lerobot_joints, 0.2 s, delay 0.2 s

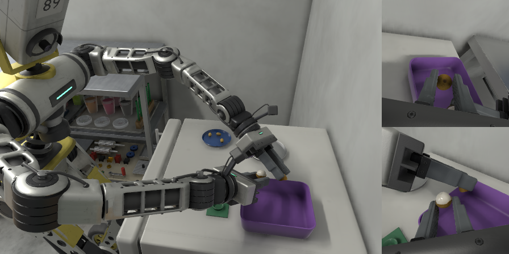R joints 92 32 -110 69 -17 16 -79, 670 -67 931, 58 72 -38, 81 -57 16, 24. L joints 94 5 -109 48 -84 18 32, 720 -55 951, 70 -54 -47, -43 -84 32, 25. Torso joints 330. Base. Camera 651 -635 1467, -22 80 -56, 97 24 -3
{"right_j1.pos": 92.5, "right_j2.pos": 31.8, "right_j3.pos": -109.5, "right_j4.pos": 69.3, "right_j5.pos": -17.4, "right_j6.pos": 15.5, "right_j7.pos": -79.1, "right_grip.pos": 22, "left_j1.pos": 94.0, "left_j2.pos": 4.8, "left_j3.pos": -108.6, "left_j4.pos": 47.7, "left_j5.pos": -83.7, "left_j6.pos": 17.9, "left_j7.pos": 31.7, "left_grip.pos": 23, "t1.pos": 330.4, "forward.pos": 0.0, "left.pos": 0.0, "turn_left.pos": 0.0}

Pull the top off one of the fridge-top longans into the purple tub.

{"right_j1.pos": 91.5, "right_j2.pos": 33.4, "right_j3.pos": -108.8, "right_j4.pos": 70.2, "right_j5.pos": -17.8, "right_j6.pos": 15.1, "right_j7.pos": -79.9, "right_grip.pos": 18, "left_j1.pos": 93.3, "left_j2.pos": 3.4, "left_j3.pos": -109.1, "left_j4.pos": 46.7, "left_j5.pos": -84.4, "left_j6.pos": 16.9, "left_j7.pos": 32.2, "left_grip.pos": 20, "t1.pos": 330.5, "forward.pos": 0.0, "left.pos": 0.0, "turn_left.pos": 0.0}
